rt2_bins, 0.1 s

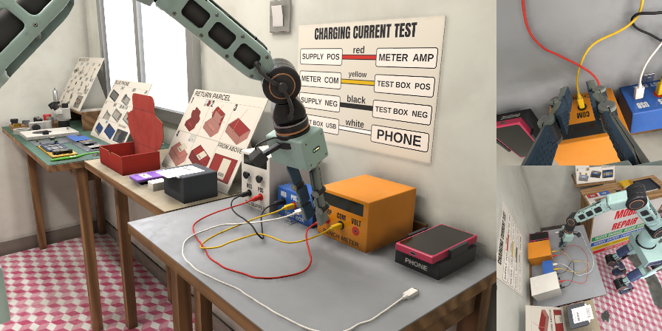R 649 -114 838, 35 1 -94, -6 100 -1, 26. Base. Camera 47 -700 1152, 58 77 -25, 80 -60 -1

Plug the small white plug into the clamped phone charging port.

0 127 109 128 128 128 128 207 128 128 128
